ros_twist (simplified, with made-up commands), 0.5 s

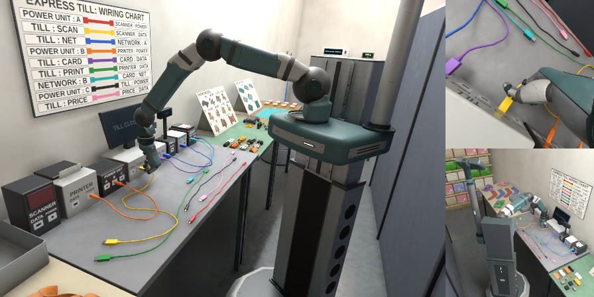R 472 -426 842, 30 -51 -81, -42 69 -59, 0, tips 54 53 113, 21 46 120, 5 37 70. Base. Camera 758 589 1343, -51 -78 -36, -85 53 5

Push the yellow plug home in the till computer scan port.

twist: {linear: {x: -0.018, y: 0.039, z: 0.000}, angular: {x: 0.00, y: 0.00, z: 0.00}}
gripper: {position: 0.000}
thumb: {thumb_x: 0.000, thumb_y: 0.000, thumb_z: 0.000}
index: {index_x: 0.005, index_y: 0.009, index_z: 0.013}
middle: {middle_x: 0.000, middle_y: 0.000, middle_z: 0.000}
cmd_vel: {linear: {x: 0.000, y: 0.000}, angular: {z: -0.004}}
